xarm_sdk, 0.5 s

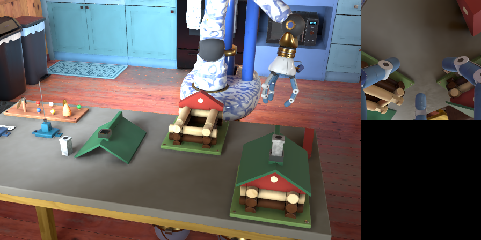R 370 267 159, 22 -13 -97, 94 29 18, 68, tips 0 -42 147, 36 21 146, -36 21 146. Base. Camera 1688 223 710, -88 -19 -44, -21 98 0
arm.set_servo_cartesian([370.1, 266.9, 159.3, 169.7, 11.0, 105.1])
arm.set_gripper_position(405)
arm.move_thumb(0.0, -42.0, 146.8)
arm.move_index(36.1, 20.9, 146.3)
arm.move_middle(-36.3, 20.7, 146.5)
base.move(0.0, 0.0, 0.0)

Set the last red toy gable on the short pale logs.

arm.set_servo_cartesian([389.7, 377.0, 110.5, 162.7, 10.6, 112.0])
arm.move_thumb(0.0, -42.2, 146.8)
arm.move_index(35.9, 20.8, 146.3)
arm.move_middle(-36.7, 20.8, 146.5)
base.move(0.0, 0.1, 0.0)
